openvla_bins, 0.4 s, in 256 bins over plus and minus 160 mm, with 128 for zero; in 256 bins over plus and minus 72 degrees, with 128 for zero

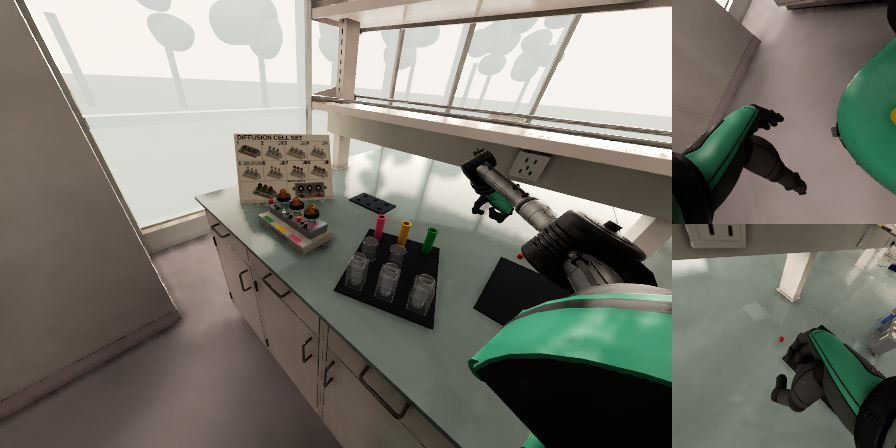R 490 -23 730, 5 62 78, 95 22 -23, 12, tips 18 28 106, 17 67 108, 6 43 75, -10 40 66, -21 39 60. L -360 856 337, -12 92 37, 47 38 -80, 96, tips 15 12 123, 21 -106 124, 4 -106 125, -13 -107 122, -28 -104 102. Base. Head -32 28. Camera 1338, 6 -84 -54

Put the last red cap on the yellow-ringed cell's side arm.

128 128 128 128 128 128 33 128 128 128 128 128 128 128 128 128 128 128 128 128 128 128 128 128 128 128 128 128 255 128 128 128 128 128 128 128 128 128 128 128 128 128 128 128 128 127 128 128 128
